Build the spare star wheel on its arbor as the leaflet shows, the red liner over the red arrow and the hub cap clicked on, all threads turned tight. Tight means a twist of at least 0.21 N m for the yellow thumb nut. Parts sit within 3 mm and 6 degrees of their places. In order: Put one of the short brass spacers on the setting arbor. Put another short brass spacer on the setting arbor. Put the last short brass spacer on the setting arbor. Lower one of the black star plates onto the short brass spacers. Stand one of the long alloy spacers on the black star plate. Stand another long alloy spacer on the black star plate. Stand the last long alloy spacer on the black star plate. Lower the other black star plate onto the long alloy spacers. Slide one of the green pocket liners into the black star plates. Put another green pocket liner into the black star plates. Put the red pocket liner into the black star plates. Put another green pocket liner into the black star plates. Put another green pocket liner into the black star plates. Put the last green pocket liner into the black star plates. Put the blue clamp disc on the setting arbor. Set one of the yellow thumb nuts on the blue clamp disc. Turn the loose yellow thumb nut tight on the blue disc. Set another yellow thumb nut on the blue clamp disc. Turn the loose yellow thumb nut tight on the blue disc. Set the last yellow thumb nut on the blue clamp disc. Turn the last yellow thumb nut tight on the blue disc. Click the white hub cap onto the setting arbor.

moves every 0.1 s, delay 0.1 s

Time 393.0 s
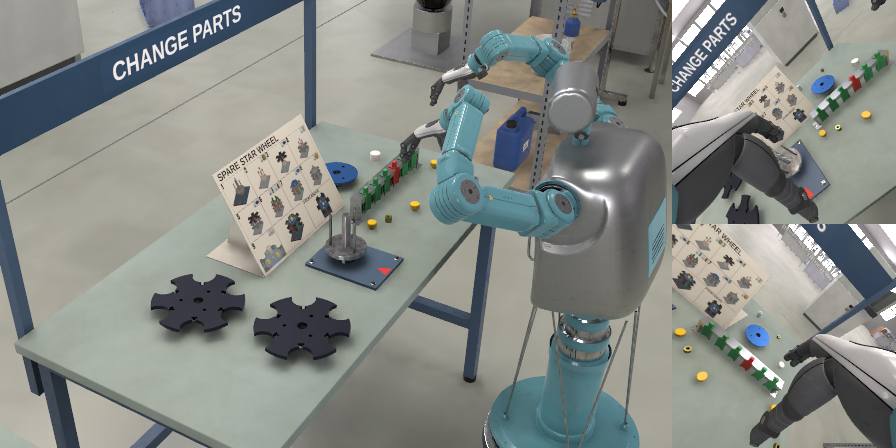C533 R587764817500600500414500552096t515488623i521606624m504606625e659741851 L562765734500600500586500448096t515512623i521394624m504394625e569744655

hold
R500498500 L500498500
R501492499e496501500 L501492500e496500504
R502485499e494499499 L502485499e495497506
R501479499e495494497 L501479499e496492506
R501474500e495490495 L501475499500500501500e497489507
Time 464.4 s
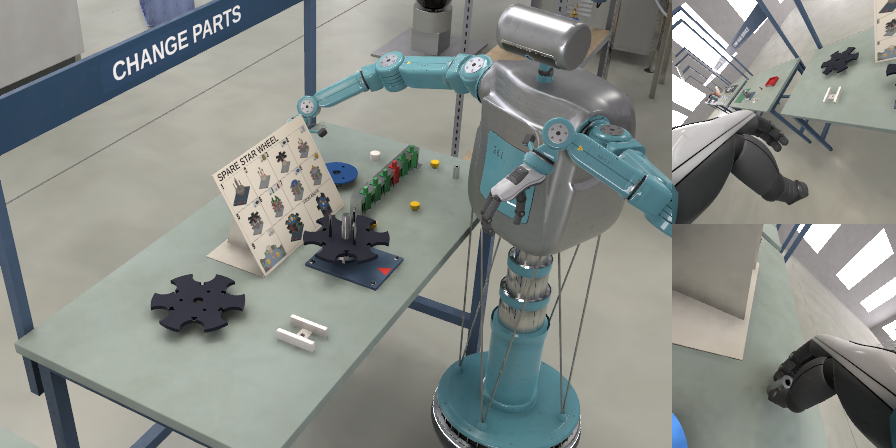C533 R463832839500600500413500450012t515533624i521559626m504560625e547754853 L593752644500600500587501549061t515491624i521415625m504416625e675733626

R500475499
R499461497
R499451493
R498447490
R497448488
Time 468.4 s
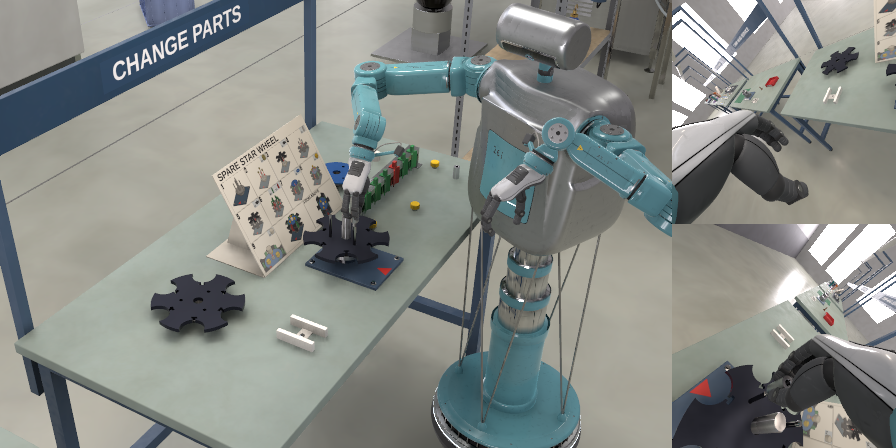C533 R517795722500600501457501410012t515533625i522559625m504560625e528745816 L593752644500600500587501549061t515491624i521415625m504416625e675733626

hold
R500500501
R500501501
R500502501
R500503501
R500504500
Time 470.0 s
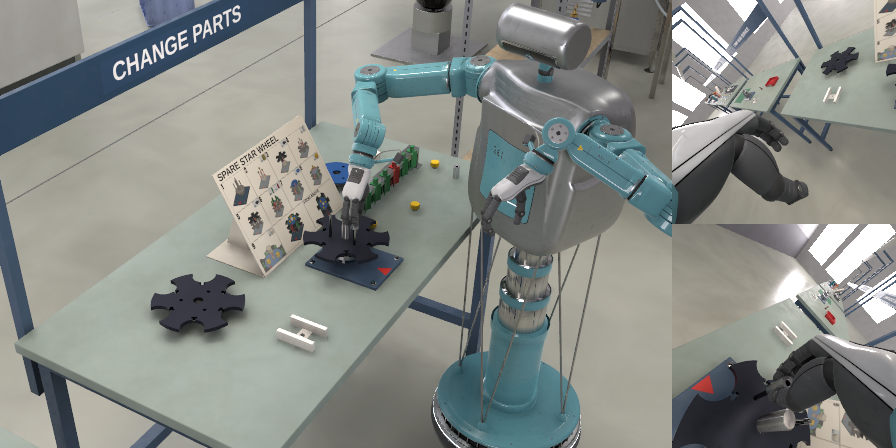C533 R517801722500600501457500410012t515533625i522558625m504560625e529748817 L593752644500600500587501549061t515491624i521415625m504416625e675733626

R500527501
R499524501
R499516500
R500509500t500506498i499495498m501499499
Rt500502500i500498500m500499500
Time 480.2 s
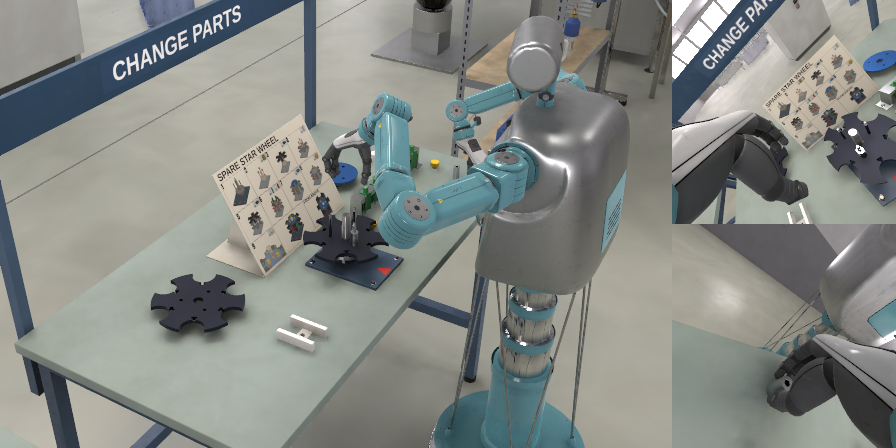C533 R611832828500600500549500413019t515529624i521563626m504564625e659755843 L511752695499600500587501451061t515491624i521415625m504416625e538733615

Rt500501501i500499500m500495500
Rt500499500m500495500
Rt500502500i500497499m500499500
Rt501507498i499494498m500499499
Rt501511497i499492498
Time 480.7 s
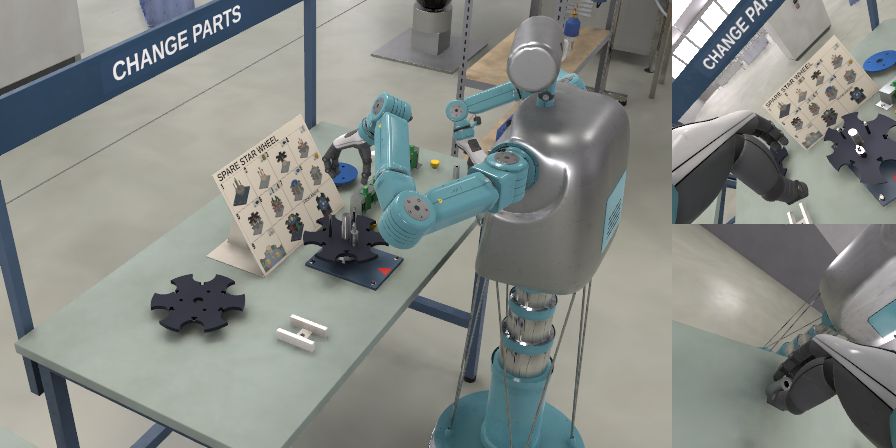C533 R611832828500600500549500413015t515529625i522559626m504558626e659755843 L511752695499600500587501451061t515491624i521415625m504416625e538733615

Rm501498498
Rm501497499
Rt500508498
hold
hold
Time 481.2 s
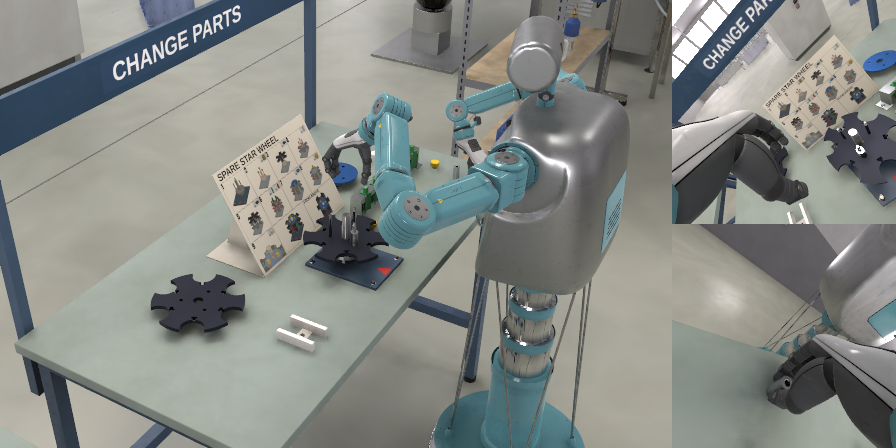C533 R612832828500600500549500413012t515531624i521558626m504558625e659755843 L511752695499600500587501451061t515491624i521415625m504416625e538733615

hold
hold
R500494500
R500483500
R495472497500505500500
R487466491500514500500
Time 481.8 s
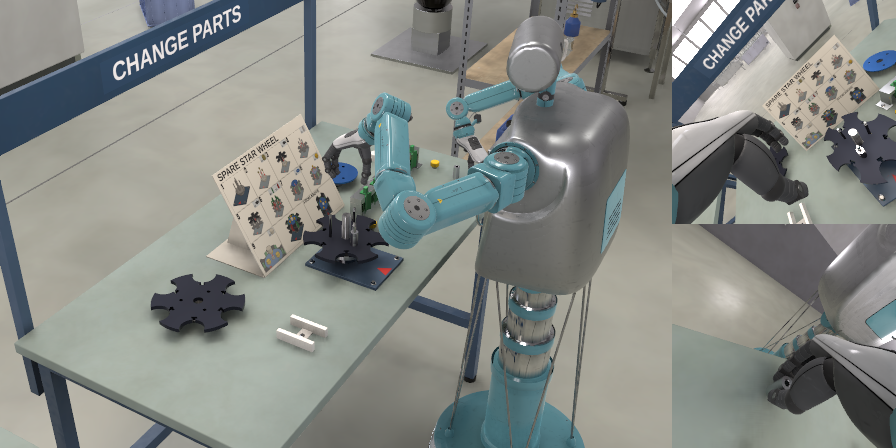C533 R612829828500600500549500413012t515531624i521558626m504558626e660754843 L511752695499600500587501451061t515491624i521415625m504416625e538733615

R479465486500524500500e505487502
R472467482500532500500e503487502
R469470479499536500500t500510497i500493497
R468471478499537500500t500511497i500492497m500496498
R468471478499537500500t500512497i499491497
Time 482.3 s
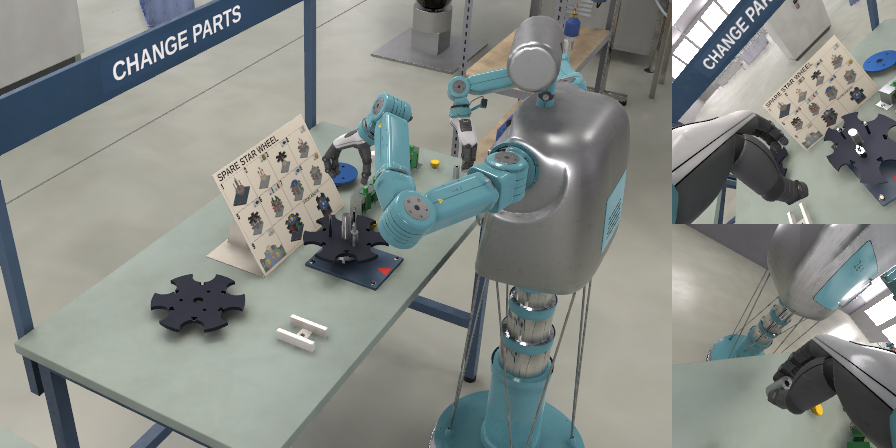C533 R600811821500600501506501400012t515531624i521558626m504558626e663747844 L511752695499600500587501451061t515491624i521415625m504416625e538733615

R468470479500537500500
R468471479500537500500
R468471478500537501500
R472474480499533501500
R479480485499525501500
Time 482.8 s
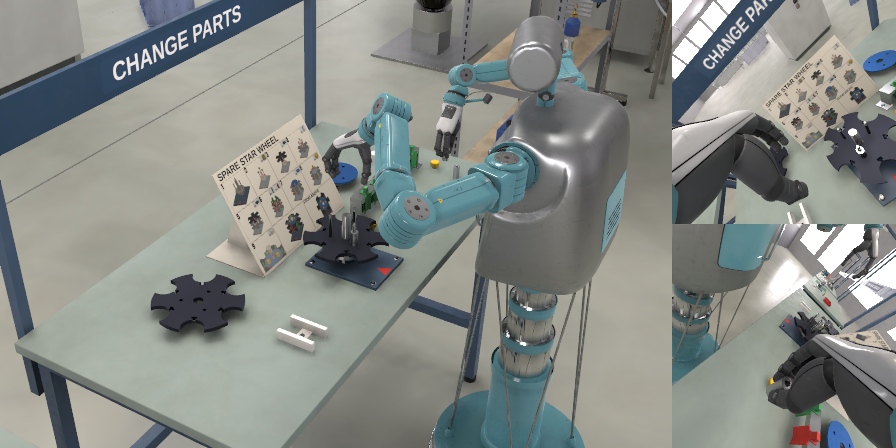C533 R583796810501600501442501418011t515531624i521557626m504558625e663744845 L511752695499600500587501451061t515491624i521415625m504416625e538733615

R487488491499515501500
R494495496499507500500
hold
R500501501500500500500
hold
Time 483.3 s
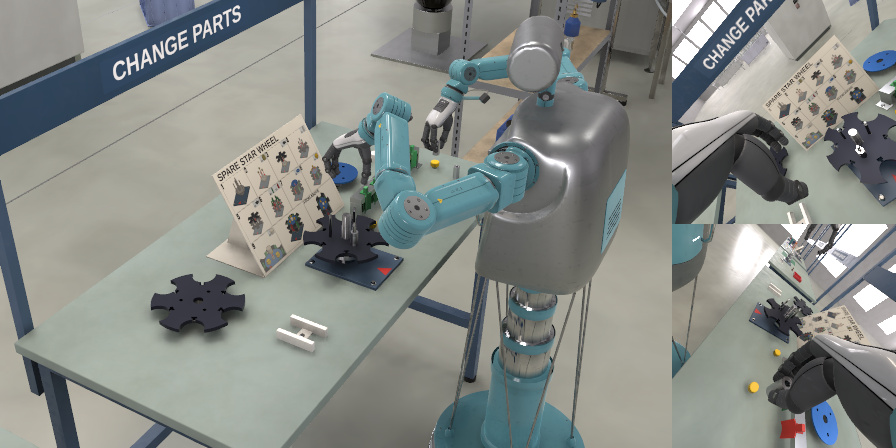C533 R577790805500600500423500436011t515531624i521557626m504558625e661743845 L511752695499600500587501451061t515491624i521415625m504416625e538733615

hold
B501502501
B504510505
B508521510
R498499497 B512531515
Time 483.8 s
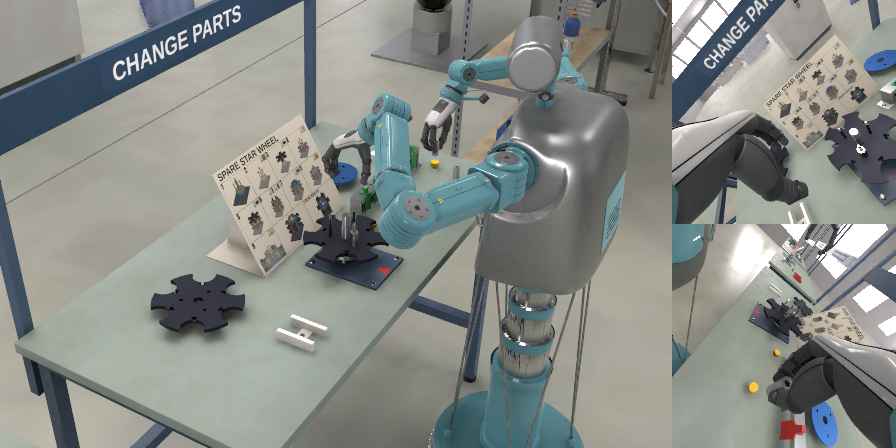C533 R575790804500600499424500435011t515531624i521557626m504558625e659743844 L511752694499600500587501451061t515491624i521415625m504416625e538733614

B515540519
B517548523
B519554526
B521559528
B522561530
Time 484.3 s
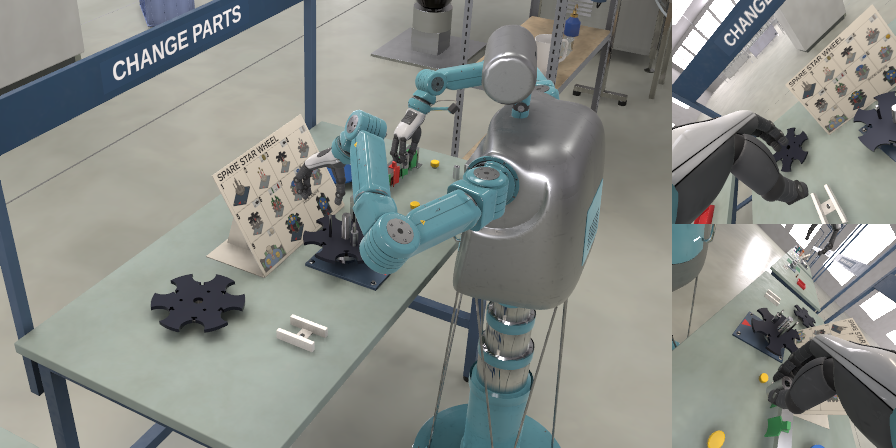C533 R550790783500600499429500429011t515531624i521557626m504558625e630743829 L494752668499600500591501458061t515491624i521415625m504416625e527733590

B522560530
Rt502512496i500492497 B521558528
R501500501 B520555526
B518549524
B515542521
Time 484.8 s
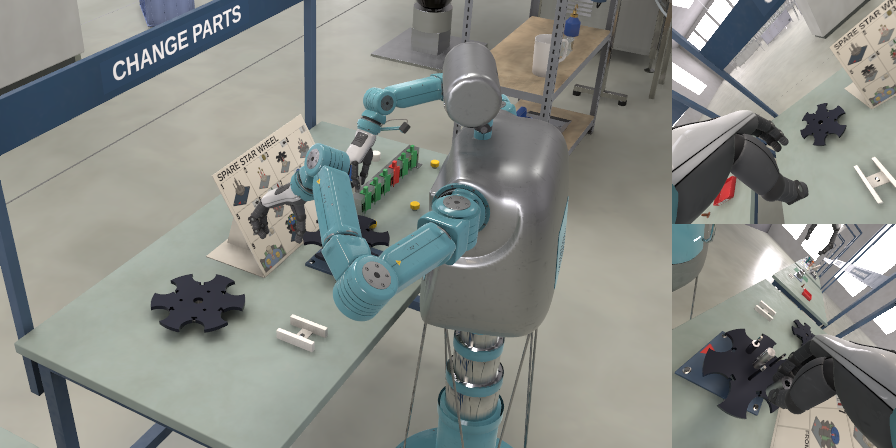C533 R516790749500600500437500422011t515532624i522557626m504558625e591743804 L473752629499600500595501468061t515491624i521415625m504416625e515733556

B512533516
B508523511
B505512506
hold
hold
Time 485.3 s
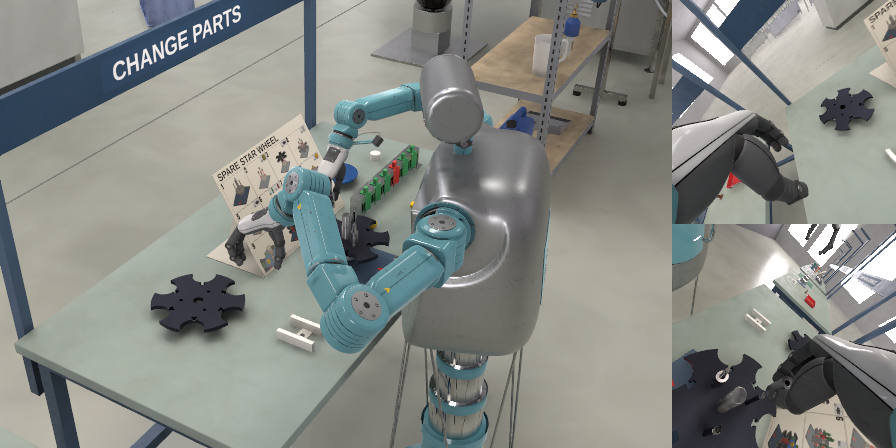C533 R501790731500600500442500419011t515532624i522557625m504558625e573743790 L465752608500600500596501474061t515491624i521415625m504416625e511733538

hold
hold
hold
hold
hold
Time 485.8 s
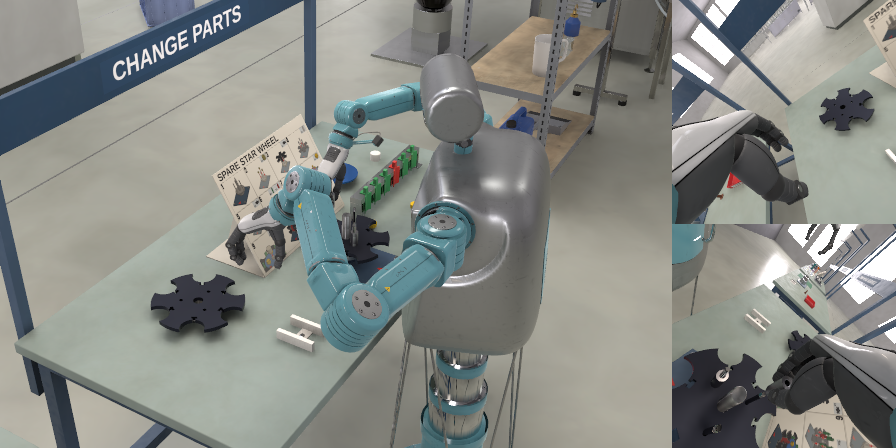C533 R501790731500600500442500419011t515532624i522557625m504558625e573743791 L465752609499600500596501474061t515491624i521415625m504416625e511733538

R500504500
R500508499
R500510499
R500510499
hold
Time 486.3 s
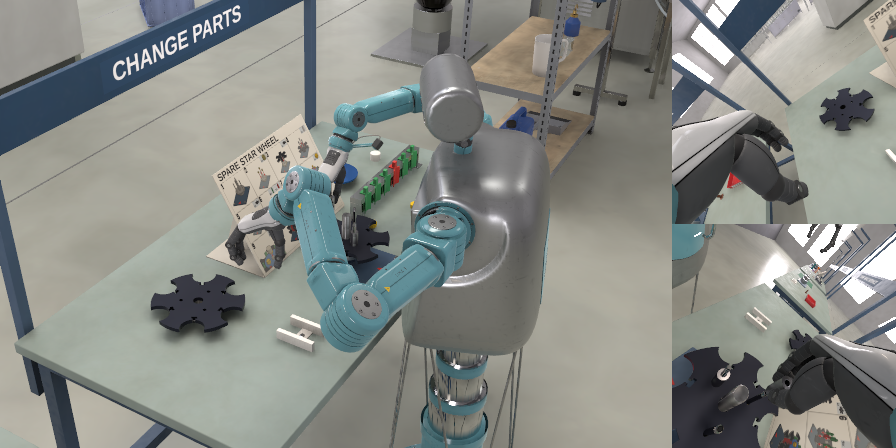C533 R501793731500600500442500419011t515532624i522557625m504558625e573744791 L465752609499600500596501474061t515491624i521415625m504416625e511733538

R500502500
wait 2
R500500500
R499502500
R499503499
R500503499
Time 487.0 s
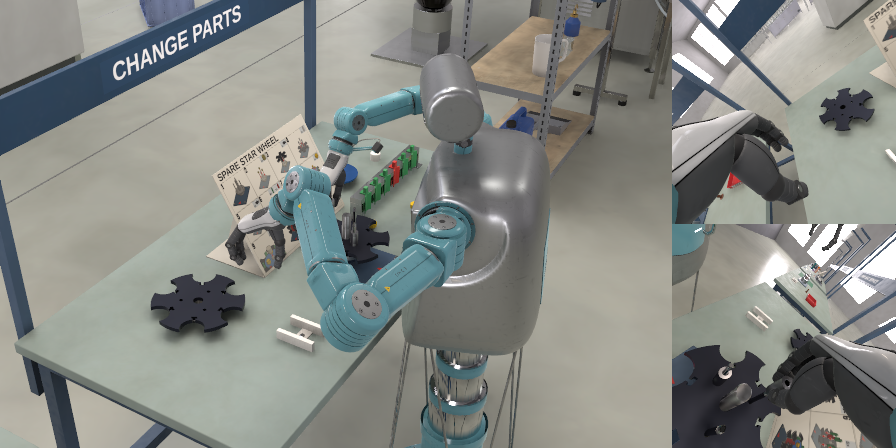C533 R501795731500600500442500419011t515532624i522557625m504558625e573744790 L465752609499600500596501474061t515491624i521415625m504416625e511733538

R500503500
R500505500
R500505500
R500504500
R500502500
